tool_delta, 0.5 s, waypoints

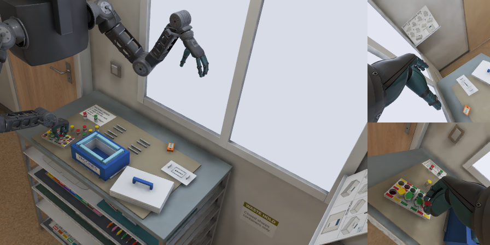R -517 1197 1377, -2 100 2, 44 0 90, 11, tips 14 33 124, 24 59 125, 6 60 125, -10 43 56. L 115 745 1380, 0 100 0, -77 0 63, 96, tips 15 12 123, 21 -106 124, 4 -106 125, -13 -107 122. Base. Camera 1270, 6 60 79, 99 -11 0

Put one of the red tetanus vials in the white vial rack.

R499500511500500500489t502511497i499495499m500496498r500500500 L500500500
